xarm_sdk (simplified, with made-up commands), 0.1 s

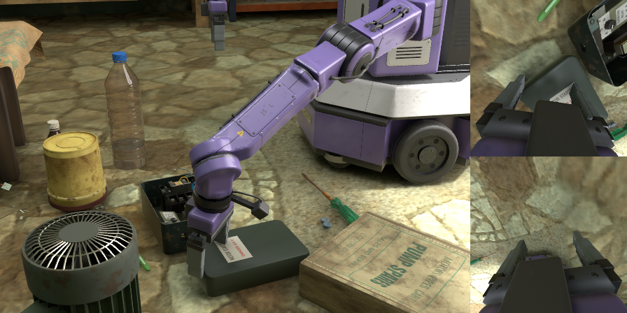R 476 -179 284, 0 0 -100, 0 -100 0, 94. L 569 554 54, 7 -18 -98, -52 -84 11, 93. Camera 619 1444 661, -11 -90 -42, -99 12 -1
right.set_servo_cartesian([476.3, -178.7, 284.2, -179.9, -0.1, 0.0])
right.set_gripper_position(850)
left.set_servo_cartesian([568.6, 554.1, 53.6, 173.3, -8.9, -30.7])
left.set_gripper_position(843)

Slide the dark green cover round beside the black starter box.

right.set_servo_cartesian([476.5, -178.4, 283.8, -180.0, 0.0, 0.0])
left.set_servo_cartesian([554.3, 552.4, 44.5, 173.3, -8.3, -25.7])
left.set_gripper_position(848)
